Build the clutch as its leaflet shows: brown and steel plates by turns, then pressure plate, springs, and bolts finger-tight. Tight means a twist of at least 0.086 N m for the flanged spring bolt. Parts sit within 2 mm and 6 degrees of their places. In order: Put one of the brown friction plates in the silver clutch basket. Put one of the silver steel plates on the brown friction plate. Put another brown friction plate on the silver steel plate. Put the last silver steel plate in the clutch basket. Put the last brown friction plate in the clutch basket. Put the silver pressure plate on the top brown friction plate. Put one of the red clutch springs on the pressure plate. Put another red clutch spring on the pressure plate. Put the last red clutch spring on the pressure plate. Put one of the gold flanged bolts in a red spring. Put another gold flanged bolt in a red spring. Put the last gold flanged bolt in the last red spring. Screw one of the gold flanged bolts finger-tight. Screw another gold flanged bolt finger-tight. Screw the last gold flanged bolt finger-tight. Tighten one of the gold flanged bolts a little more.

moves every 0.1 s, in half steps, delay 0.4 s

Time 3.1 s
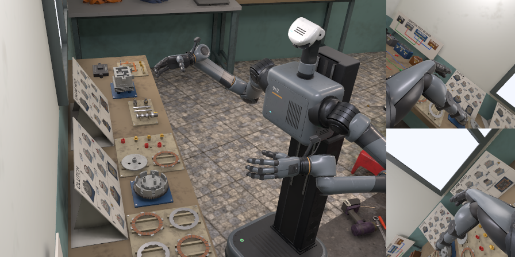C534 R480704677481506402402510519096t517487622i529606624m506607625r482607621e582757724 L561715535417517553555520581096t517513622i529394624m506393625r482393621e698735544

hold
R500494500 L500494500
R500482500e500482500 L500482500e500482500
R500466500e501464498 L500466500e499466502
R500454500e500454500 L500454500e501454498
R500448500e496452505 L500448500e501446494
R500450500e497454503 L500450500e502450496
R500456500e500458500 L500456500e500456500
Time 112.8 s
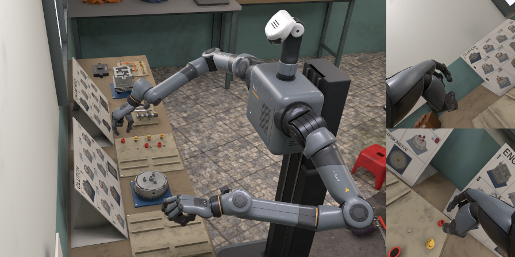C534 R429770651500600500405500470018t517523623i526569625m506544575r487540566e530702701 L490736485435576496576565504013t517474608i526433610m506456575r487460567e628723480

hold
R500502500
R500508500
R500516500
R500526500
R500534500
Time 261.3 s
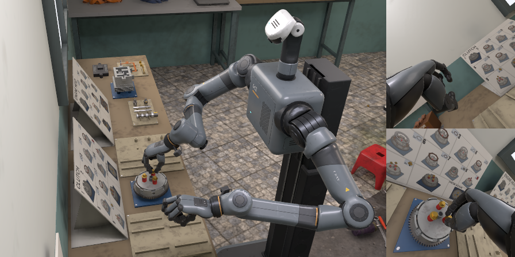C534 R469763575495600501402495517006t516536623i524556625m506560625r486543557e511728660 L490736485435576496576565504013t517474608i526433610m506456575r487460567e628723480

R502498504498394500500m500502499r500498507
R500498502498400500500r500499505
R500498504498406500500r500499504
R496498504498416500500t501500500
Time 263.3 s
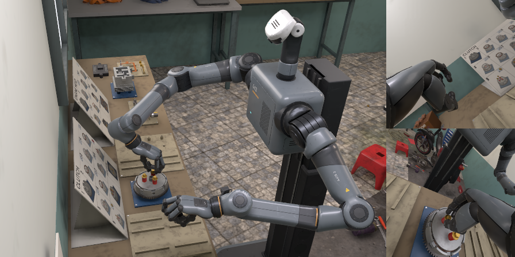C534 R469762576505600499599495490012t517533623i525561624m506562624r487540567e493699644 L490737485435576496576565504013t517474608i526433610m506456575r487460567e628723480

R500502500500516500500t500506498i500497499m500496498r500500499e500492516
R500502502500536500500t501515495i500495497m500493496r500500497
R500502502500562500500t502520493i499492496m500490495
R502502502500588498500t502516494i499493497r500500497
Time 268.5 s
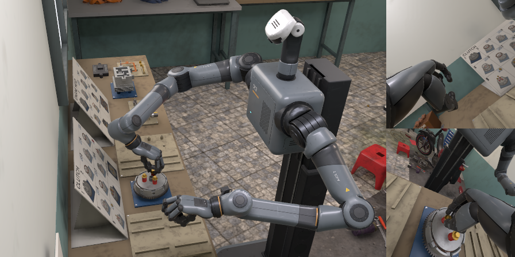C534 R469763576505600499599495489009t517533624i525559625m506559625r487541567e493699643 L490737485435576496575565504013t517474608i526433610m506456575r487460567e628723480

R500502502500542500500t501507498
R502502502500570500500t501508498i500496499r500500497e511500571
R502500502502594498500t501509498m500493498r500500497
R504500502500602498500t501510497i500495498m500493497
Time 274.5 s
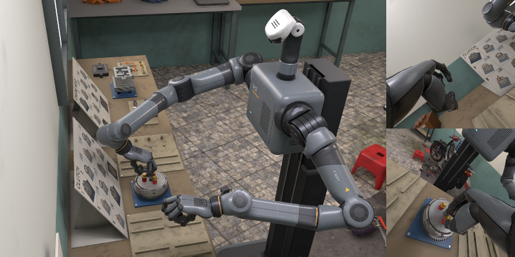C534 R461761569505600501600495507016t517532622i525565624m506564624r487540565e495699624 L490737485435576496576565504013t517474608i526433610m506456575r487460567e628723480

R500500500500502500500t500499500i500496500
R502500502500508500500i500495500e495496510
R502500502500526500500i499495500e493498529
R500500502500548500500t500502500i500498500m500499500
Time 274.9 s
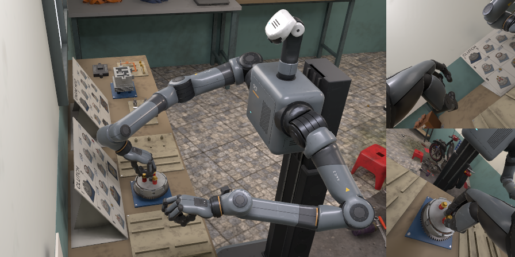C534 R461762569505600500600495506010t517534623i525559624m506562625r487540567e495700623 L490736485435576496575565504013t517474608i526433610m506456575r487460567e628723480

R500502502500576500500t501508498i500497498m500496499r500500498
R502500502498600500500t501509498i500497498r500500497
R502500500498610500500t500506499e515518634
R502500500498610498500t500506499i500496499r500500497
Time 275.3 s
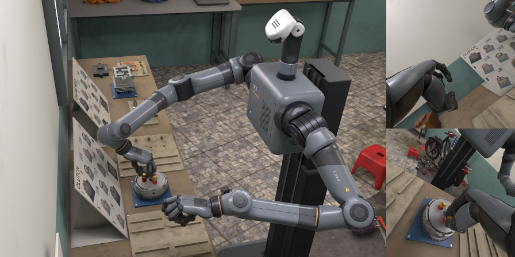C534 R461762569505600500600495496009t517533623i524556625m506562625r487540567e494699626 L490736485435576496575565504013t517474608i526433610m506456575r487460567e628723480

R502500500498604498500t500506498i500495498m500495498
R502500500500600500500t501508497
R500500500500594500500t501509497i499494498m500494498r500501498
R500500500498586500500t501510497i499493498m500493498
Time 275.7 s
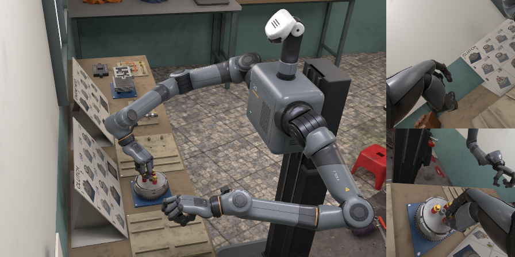C534 R461762569503600497574496433005t517537623i524556625m506561625r487541564e495704650 L490736485435576496575565504013t517474608i526433610m506456575r487460567e628723480

R502500500498582500500t501511497
R500498498500580500500t501512496i499492497m500492497r500500499
R500500498500580500500
R500500498500588500500t501514495i499490497m500491496r500500498
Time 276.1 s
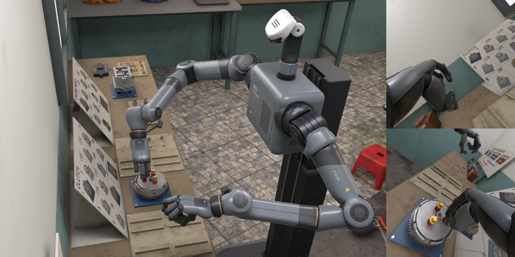C534 R462762569501600496507496400005t517537623i524556625m506561625r487541562e502703671 L490736485435576496575565504013t517474608i526433610m506456575r487460567e628723480

R498500498502600500500
R498500498502608500500t501516494i499489496m500490495r500501498
R496500500502610500500t502517493m500489495e498558415
R496500502502600500500t502518493i499489495m500488495
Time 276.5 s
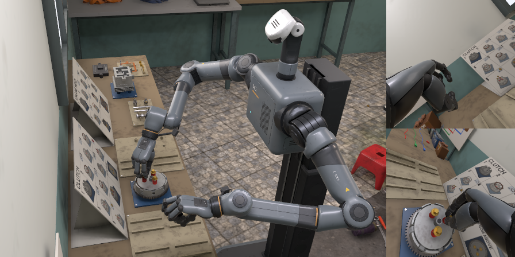C534 R462762568498600496448495415004t517538623i524555625m506561625r487541560e507709676 L490737485435576496576565504013t517474608i526433610m506456575r487460567e628723480

R496500504502580500500t502519492i499489495r500500499
R498498504502552500500
R500498504502524500500
hold
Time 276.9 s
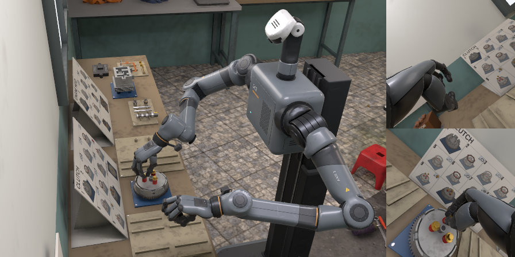C534 R462762567495600498403495477004t517538623i524555625m506561625r487542558e509724663 L490737485435576496576565504013t517474608i526433610m506456575r487460567e628723480

hold
Rt499518493i499489496r500501499
R501498506500498498500t499509497i500494498m500494498
R500498504t500499500i500500499m500499500r500499500
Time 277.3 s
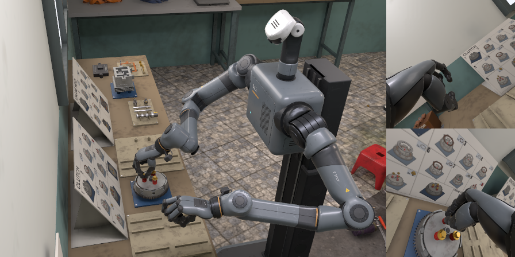C534 R461762567494600501402494518002t519539623i524554625m506560625r487542557e509729651 L490737484435576496576565504013t517474608i526433610m506456575r487460567e628723480

R500498504500492500500i500501500m500501500r500499501
R502498504500482500500t500499500i500502500m500502500
R502498504500456500500t500499500i500502500m500503500e496478548
R502498504500420500500t499498500i500503500m500503500
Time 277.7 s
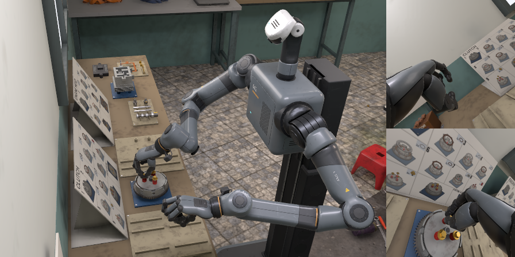C534 R461762567495600501402495519002t519539623i524554625m506560625r486543556e509729650 L490737484435576496576565504013t517474608i526433610m506456575r487460567e628723480

R503498506500396500500t498492500i501511500m500505500r500499503
R505498507500390500500t497491500i501509500m500503500r500499505e502440591
R504498502498392500500t498494500r500498506
R502498500498396500500r500499506
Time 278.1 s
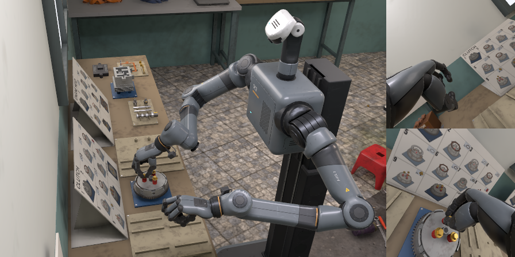C534 R461762567495600500400495495007t520536623i524556625m506563625r487542557e509727655 L490737485435576496575565504013t517474608i526433610m506456575r487460567e628723480

R500498500498402500500t499500500
R498498502496412500500 L500500498
R496496504496418500500r500500501
R495496506498418500500
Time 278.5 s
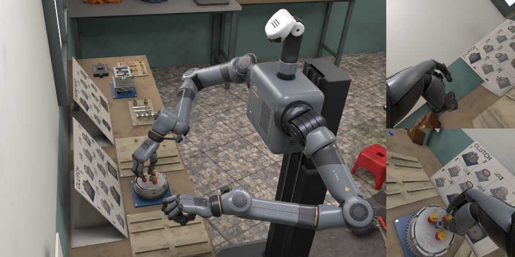C534 R462762569496600498427496431021t518528623i525565625m506566625r487541562e509715673 L490736485435576496575565504013t517474608i526433610m506456575r487460567e628723480

R496496502498414500500
R498496498498410500500 L500500500
R498496496498402500500
R496498498498394500500t500502500i500498500m500497499
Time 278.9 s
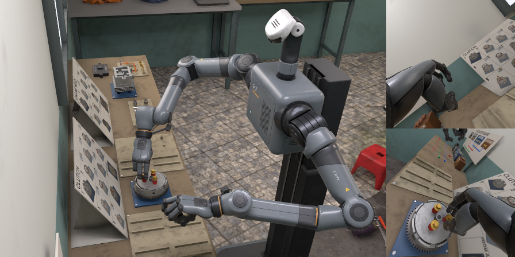C534 R462762569499600496494496400022t517528623i525566625m506566625r487540566e503701674 L490736485435576496575565504013t517474608i526433610m506456575r487460567e628723480

R496498496498390500500t500503500
R496498496498392500500t501508498i500496499m500495498r500501498
R498500496500410500500t500503500i500496500m500496500r500500501
R500502496500432500500t500502501i500496501m500496501r500500501
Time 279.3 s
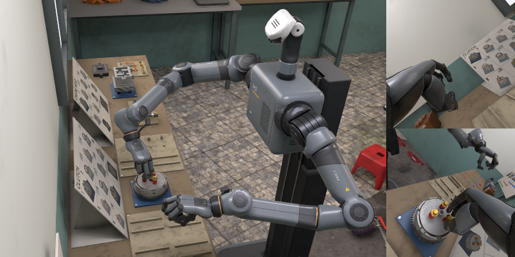C534 R461762570503600497560496420022t517528623i525566625m506566625r487540566e497702660 L490736485435576496576565504013t517474608i526433610m506456575r487460567e628723480

R500502498500462500500i500497500m500502501
Rt500503501i499494500
Rt500499500i499494500
R500500500500502502500e496492504
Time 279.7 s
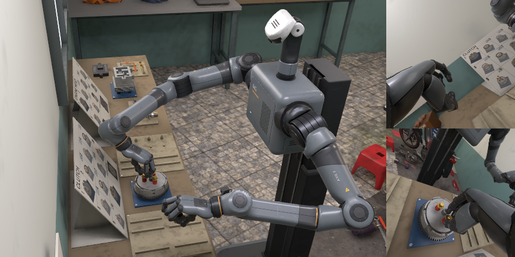C534 R461762569505600499598494480012t517533623i525561624m506561624r487540566e494701634 L490737484435576496576565504013t517474608i526433610m506456575r487460567e628723480

Rt500504499i500498499m500499500
R500500500500506500500t501510498i500496498m500496499r500500498
R498500500500522500500r500500497
R500502500500544500500
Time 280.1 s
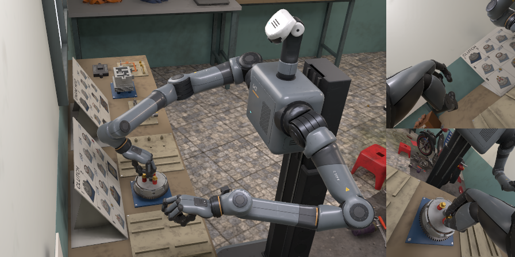C534 R461762569506600499599494491010t517533624i524556625m506563625r487540567e494700628 L490736485435576496576565504013t517474608i526433610m506456575r487460567e628723480

R504500500500570500500t500507498i500495499m500497499r500500497
R504500500498594500500t500508497i500495498m500496498r500500497e507516613
R504500500498604498500t501509497i500494498m500495498r500500497
R504500498498604498500t501510497
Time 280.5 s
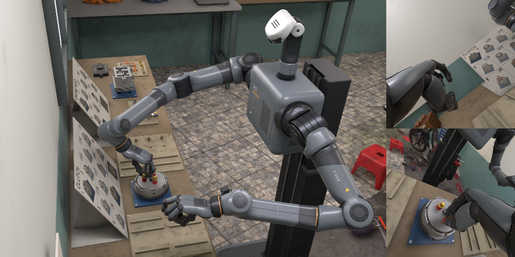C534 R461762569505600499597495478006t517537623i524556625m506562625r487540564e493699631 L490737485435576496575565504013t517474608i526433610m506456575r487460567e628723480

R502500498500600500500t502511497i499493498m500494498r500501498e529490601
R502502498500596500500t502512496m500494497
R502502498498590500500t502513496i499492497m500493497r500501499
R502502498498584500500t502514495e530516547
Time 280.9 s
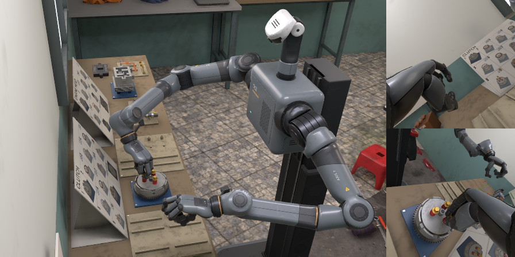C534 R461762569503600497560495420005t516537623i524555625m506561625r487540561e495702654 L490736485435576496575565504013t517474608i526433610m506456575r487460567e628723480

R500502498498580498500t501515495i499492497m500492497r500501499
R500502498500582498500i499491497m500491496e529556513
R500500496500586500500t501516494
R498502496500594500500t501517493i499491496m500490496r500500499
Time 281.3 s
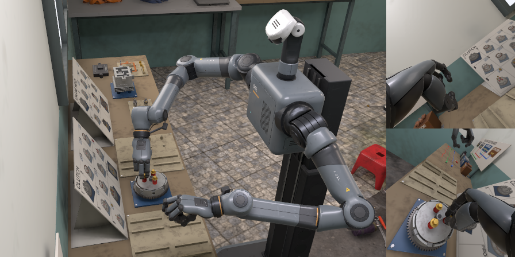C534 R462762569499600496493496400003t518539623i524554625m506561625r487541559e501700672 L490736485435576496575566504013t517474608i526433610m506456575r487460567e628723480

R496502498500602500500t502518493i499490496
R496502498500606498500e503562428
R494502499502606498500
R494502501502592498500i499489495m500489495r500501499e490532415
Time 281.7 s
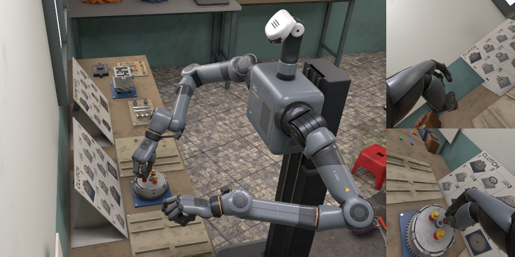C534 R462762568497600496435495424002t517539623i524553625m506562625r487542559e508711675 L490736485435576496576565504013t517474608i526433610m506456575r487460567e628723480

R496502502502572498500
R498502504502542498500
R500502504502516498500
Re496494498
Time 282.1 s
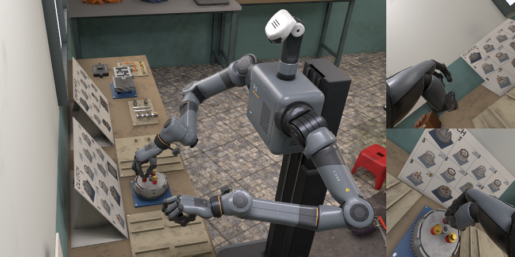C534 R462762567495600499400494492001t518540623i524553625m506562625r487542558e509725661 L490737484435576496576565504013t517474608i526433610m506456575r487460567e628723480

hold
hold
R499500506500498500500t500516494i499491496m500491496
R499498506500496500500t500507498i500496499m500496499
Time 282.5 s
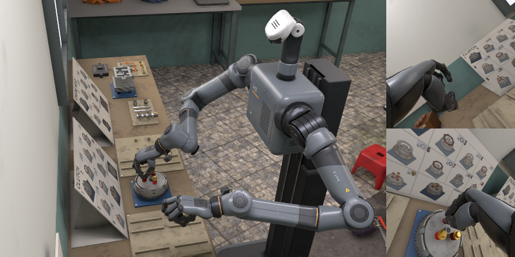C534 R462762567495600501402495519001t518540623i524553625m506561625r486543557e508728651 L490737484435576496575565504013t517474608i526433610m506456575r487460567e628723480

R499498506500488500500t500499500i500501500m500501500
R499496506500472500500i500501500
R501496506500438500500t500498500i500502500m500502500
R503498506500406500500t499498500i500503500m500503500e501456591
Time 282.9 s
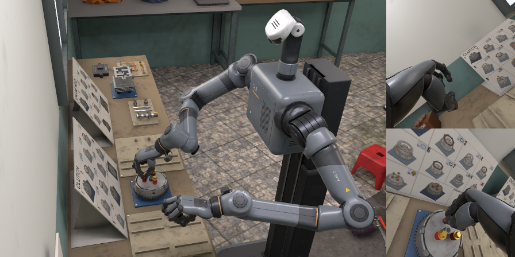C534 R462762567494600501402494518001t518540623i524553625m506561625r486543557e508727651 L490737484435576496576565504013t517474608i526433610m506456575r487460567e628723480

R503500506500392500500t499496500i501505500m500505500
R501498506500390500500t498492500i501511500m500506500r500498504
R502498504498394500500i501511500m500503500r500497507
R502498502498400500500i501507500m500499500r500498507
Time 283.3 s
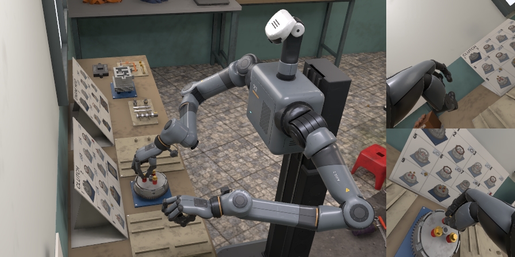C534 R462762567495600499401495484006t519537623i524555625m506563625r486543557e508725658 L490737485435576496575565504013t517474608i526433610m506456575r487460567e628723480

R500498502498408500500i500501500m500497500r500499505
R496498502498416500500r500500503
R494496503498422500500
R496496502498418498500i500499500r500500501
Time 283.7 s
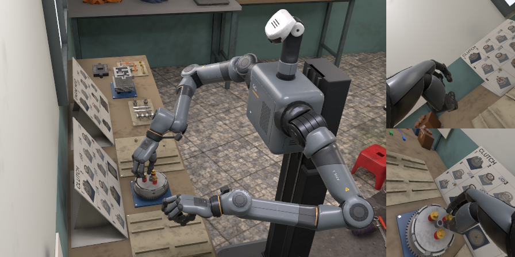C534 R462762568497600497435496424020t517530624i525565625m506568625r487541561e508711675 L490736485435576496575565504013t517474608i526433610m506456575r487460567e628723480

R498496500498414498500
R498496498498406500500
R496496498498398500500
R496498496498392498500t500501500i500499500m500499500
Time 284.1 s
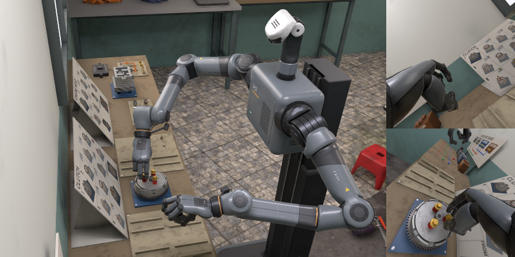C534 R461762569499600496494496400021t517528624i525566625m506566625r487540566e502699673 L490736485435576496575565504013t517474608i526433610m506456575r487460567e628723480

R498498496498388500500t500508498i500496499m500496498r500500499e476490367
R498500496498396500500t500504500i500495500m500495500r500500501
R498500496500418500500t500503500i500496500m500496500
R500502498502444500500t500501501i500496500m500502501r500500501
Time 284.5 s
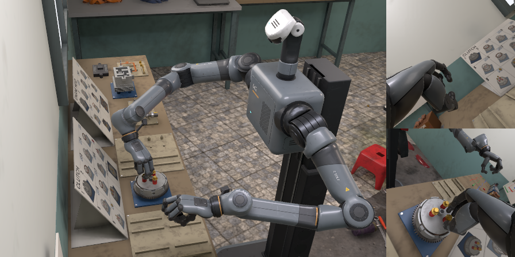C534 R461762570503600497568496427021t517528624i525566625m506565625r487540566e496701657 L490736485435576496576565504013t517474608i526433610m506456575r487460567e628723480

Rt500503501i500495500
R500500500t500503500
Rt500505500i500495500
R502500498500502500500t500500499i499494500
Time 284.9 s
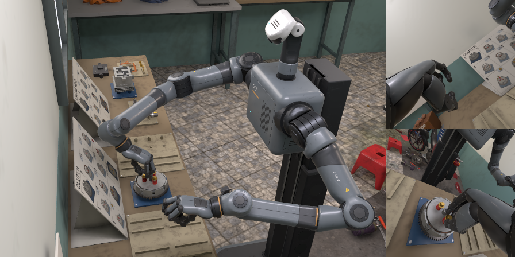C534 R461762569505600499599495486012t517533623i525561625m506561625r487540567e493699632 L490737484435576496576565504013t517474608i526433610m506456575r487460567e628723480

Rt500501500i500497500m500499500
R500502498498512500500t501507497i500497498m500496498r500500499
R500502500498530500500t501508498r500500497
R502502500500554500500m500497499e496504566
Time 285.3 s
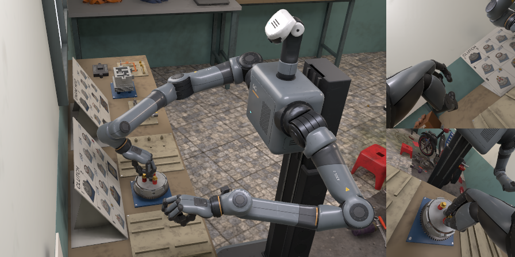C534 R461762569505600500600495492008t517536624i524556625m506565625r487540567e494699628 L490736485435576496576565504013t517474608i526433610m506456575r487460567e628723480

R504500500500580500500t500507498i500497499m500497499r500500497
R504500498500598500500t500508498i500496499m500496499
R504500498498604498500t501509498i500495499r500501498e521506620 L500500500
R504500498498604498500
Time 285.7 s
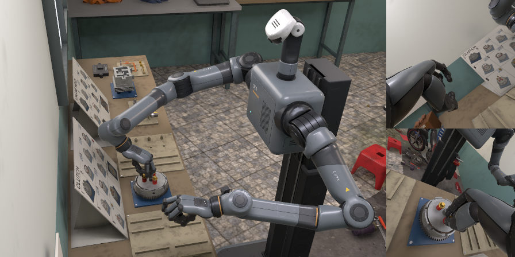C534 R461762569505600499598495481005t517537623i524555624m506562624r487540566e493700632 L490736485435576496575565504013t517474608i526433610m506456575r487460567e628723480

R502500498500600500500t501510497i500494498m500495498r500501498
R502502496500594500500t501512496i499493498m500493498r500501498
R500502496498586500500
R500502496498578498500t501514495i499492497m500492497r500500498e524514538
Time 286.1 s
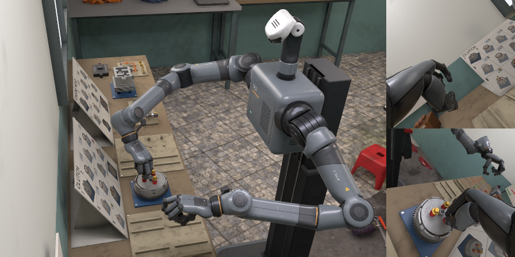C534 R461762569503600496555496417004t517539623i524555625m506562624r487541562e496701656 L490736485435576496575565504013t517474608i526433610m506456575r487460567e628723480

R500502496498576498500t501515495i499492497
R500502496500580500500t502516494i499491496m500491496r500500498e527556513
R500502496500584500500t502517493
R498502496500592500500t502518493i499490496m500490496r500501499
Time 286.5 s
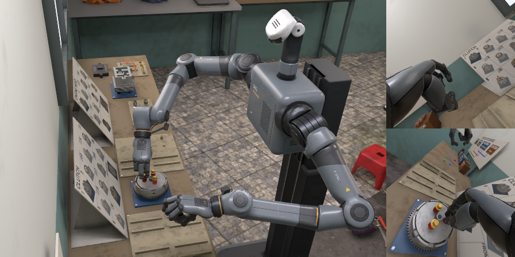C534 R462762569499600496497496400003t517539623i524554625m506562625r487542561e501698673 L490736485435576496575566504013t517474608i526433610m506456575r487460567e628723480

R496502498500602500500
R494502497502606498500t502519492i499489495m500489495r500501499
R494502499502606498500e495554409
R494502501502590498500e488528416
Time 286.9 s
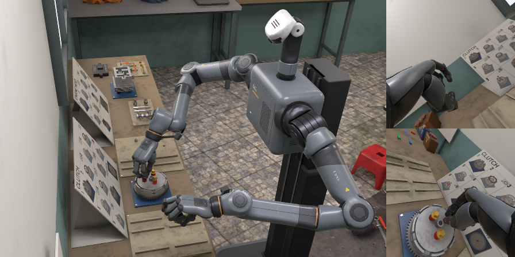C534 R462762568497600496434495425002t517540623i524554625m506562625r487542558e507709675 L490736485435576496576565504013t517474608i526433610m506456575r487460567e628723480

R496502502502570498500
R498502504502540500500
R498502504502514500500
hold
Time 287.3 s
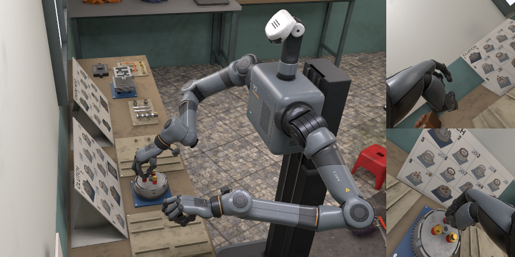C534 R462762567495600499400494494002t517540623i524554625m506562625r486543557e508723661 L490737484435576496576565504013t517474608i526433610m506456575r487460567e628723480

R499502506500500498500
Ri499490496r500500499
R499500506500498498500t502513495i500494498m500492497r500499501
R499500506500496498500t500500499i500503500m500498499r500498506
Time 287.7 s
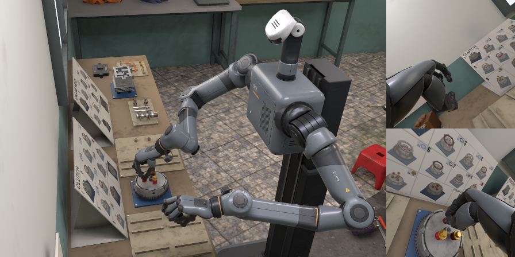C534 R462762567494600501402494519002t517540623i524554624m506562625r486543557e507726651 L490737484435576496575565504013t517474608i526433610m506456575r487460567e628723480

R499498506500488500500t500490501i501512501m500502500r500499507e495488516
R499496506500476500500t499488501i501513501m500503500r500499506
R502498504500442500500t499488501i501510500m500504500r500499505
R504500502500408500500t500494500i500503499m500502500
R504498504500392500500t500499499i500500499e505444593
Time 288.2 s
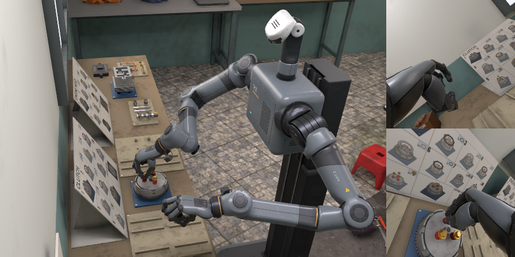C534 R462762567495600501402495518003t518539623i524554625m506562625r487542559e507726651 L490737484435576496575565504013t517474608i526433610m506456575r487460567e628723480

R504498504498390500500t500501500i500499500
R502498502498396500500
R502498502498402500500t500501500 L500500498
R498498502498410500500
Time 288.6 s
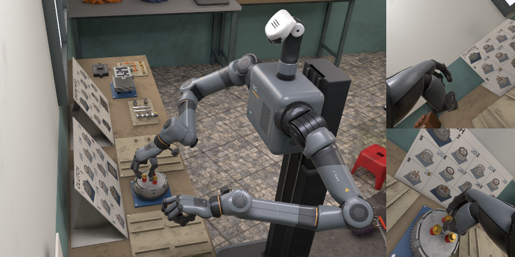C534 R462762568495600499403495476023t517527624i525567625m506566625r487540566e507721664 L490737485435576496575565504013t517474608i526433610m506456575r487460567e627723480

R496498504498418500500 L500500500
R496496504498424500500
R496496502498422498500
R498496500498418498500
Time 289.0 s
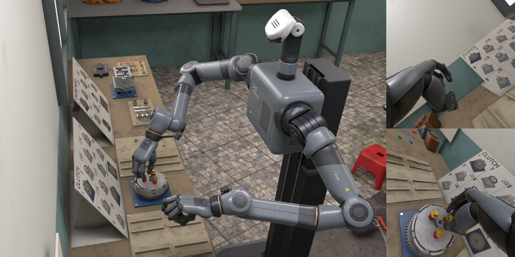C534 R462762568497600497449496414022t517528624i525566625m506566625r487540567e506706676 L490736485435576496575565504013t517474608i526433610m506456575r487460567e628723480

R498496498498414500500
R496498498498402500500
R496498496500392500500t500502500i500498500m500498500
R498500496500390500500t500504499i500497499m500498499r500500499e474492371
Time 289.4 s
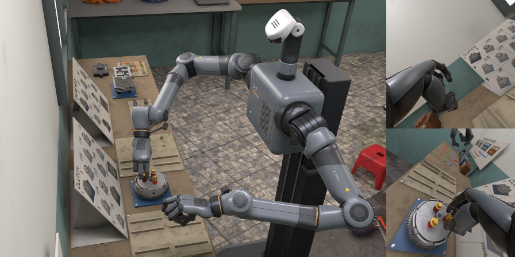C534 R462762569499600496498496400021t517528623i525566625m506566625r487540567e500697671 L490736485435576496575565504013t517474608i526433610m506456575r487460567e628723480

R498500496500392500500t500501500i500498500m500498500r500500499
R498498496500408500500t500504500i500496500m500495500r500501500
R500500496502432498500r500500501
R500502500502462500500i500495500m500495500
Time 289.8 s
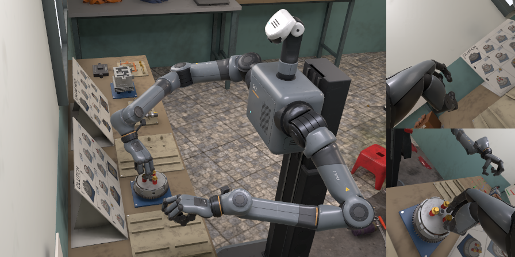C534 R461762570503600496571495430020t517529623i525565625m506565625r487540567e495700653 L490736485435576496576565504013t517474608i526433610m506456575r487460567e628723480

Rt500504500i500495500m500501500
R500500500500500500500i500495500
Rt500502500i499495500
R500500500500504500500t500503499i500497499m500497499r500500499
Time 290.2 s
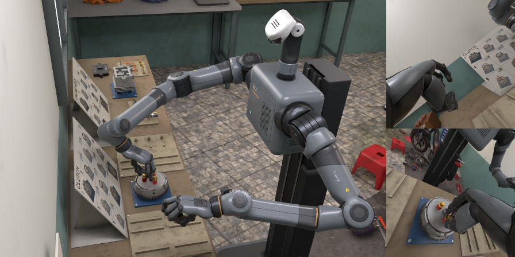C534 R461762569505600498599495484014t517532623i525562625m506562625r487541566e493698629 L490737484435576496576565504013t517474608i526433610m506456575r487460567e628723480

R502500498500506500500t501506498i500496498m500494498r500500497
R502502500500522500500t501508497i500495498m500493498
R502500500500544500500t501509497r500500497
R502500500500570500500t501510497i500495498m500494498r500500497e498506584
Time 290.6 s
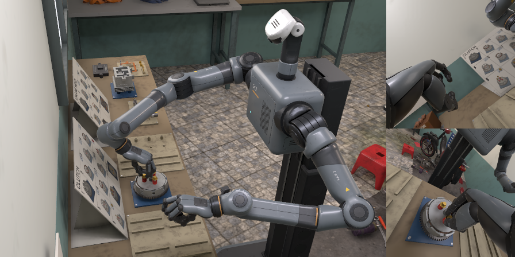C534 R461762569505600499600495494008t517535624i524557625m506562625r487540567e494698627 L490736485435576496575565504013t517474608i526433610m506456575r487460567e628723480

R502500500500594500500m500493497r500500497
R502500500500604498500t500511497i500495498r500500497e516504624
R504500500500606498500t500512496i500494498m500492497r500501498
R502500500500600500500t501513496r500501498
